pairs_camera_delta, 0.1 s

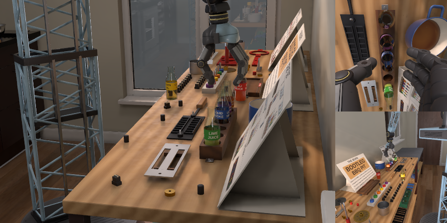R 182 -109 1577, 12 96 27, 95 -3 -33, 63, tips 0 -44 176, 30 42 178, 0 42 178, -30 42 178. Base. Camera 546, -3 -95 -30

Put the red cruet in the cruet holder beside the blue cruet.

position x=+19 y=-23 z=+59 rotation rx=+0.4 ry=+0.9 rz=+1.0 thumb thumb_x=+0 thumb_y=+0 thumb_z=+0 middle middle_x=+0 middle_y=+0 middle_z=+0 ring ring_x=+0 ring_y=+0 ring_z=+0 | base forward=+0 left=+0 turn_left=+0.0
